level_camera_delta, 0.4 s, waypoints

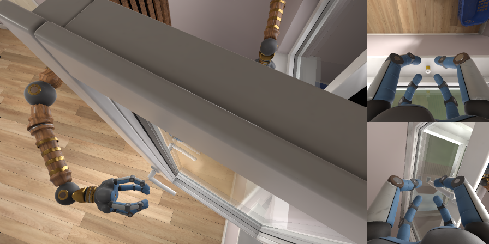R -202 813 46, 98 17 -3, 12 -55 83, 50, tips 0 -35 179, 35 0 179, 0 35 179, -35 0 179. L 404 1078 736, 11 99 -3, -48 8 88, 54, tips 0 37 179, 37 0 179, 0 -37 178, -37 0 179. Camera 1247, -6 91 40, 100 6 0

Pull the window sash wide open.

R421500502500525500499t500500500i500500500m500500500r500500500 L499500501500500500500i500500500m500500500r500500500
